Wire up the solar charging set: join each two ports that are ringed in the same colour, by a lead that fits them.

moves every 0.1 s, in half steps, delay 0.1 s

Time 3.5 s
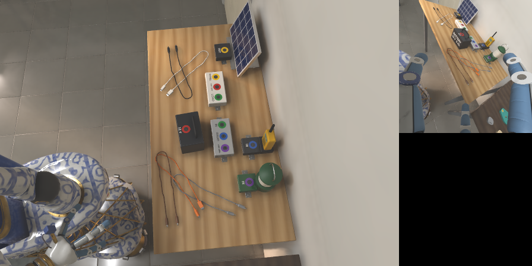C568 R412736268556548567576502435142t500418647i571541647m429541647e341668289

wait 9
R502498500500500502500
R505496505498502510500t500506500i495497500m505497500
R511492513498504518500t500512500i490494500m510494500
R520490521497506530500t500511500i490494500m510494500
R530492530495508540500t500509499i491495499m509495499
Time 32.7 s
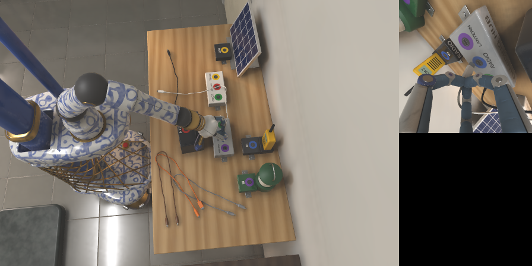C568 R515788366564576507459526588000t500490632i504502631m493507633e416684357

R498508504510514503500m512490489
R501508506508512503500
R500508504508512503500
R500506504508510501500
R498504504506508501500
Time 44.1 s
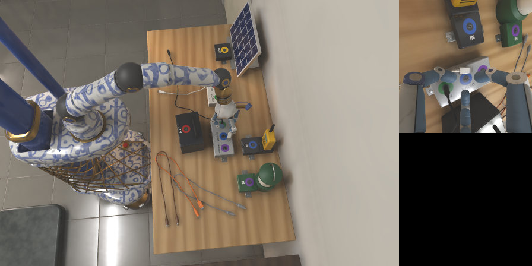C568 R521790370516590460436479426036t500474632i522513633m477513632e438702378

R504530482
R502534480
R502534482
R505532486
R505526490
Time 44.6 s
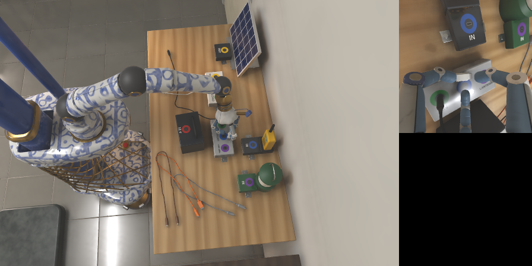C568 R522798366515590460436479426036t500474632i522513633m477513632e440706376

R503520494
R500510496
R500506498
Rm499500502
Rt500503500i497498500m500500502
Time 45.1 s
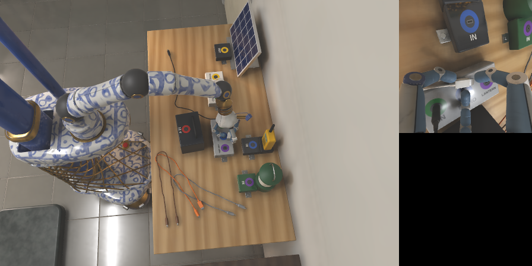C568 R522801365515591460436479426035t500474632i522513633m479512631e441707376

Rt500505500i496497500m502498502
Ri496497500
Rt500499500i495498500m502498502
Ri495498500m502497501
Ri495498500m502497501
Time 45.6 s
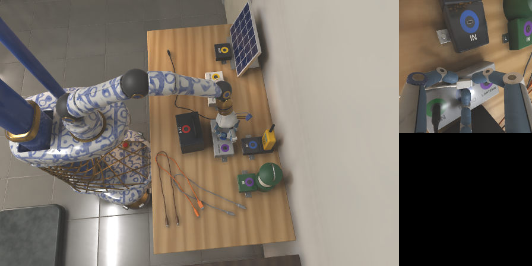C568 R522801365515591460436479426027t500476633i517510633m482512631e441707376

Ri496497500m502498501
Ri496497500m502498502
Ri496497500m502498502
Ri495497499m502498501
Ri495497500m498500501
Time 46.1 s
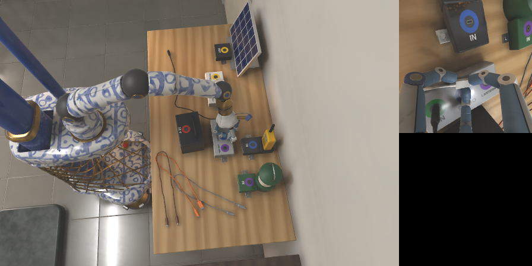C568 R522801365515590460436479426021t500475632i512506633m486509632e441707376

Ri495498500
Ri496498500
Ri496498500
Ri496498500
Rt500504500i500499500m501499500
Rt500506499i498499499m504498498
Rt500507498i497498498m506497497
Rt500505498i496497498
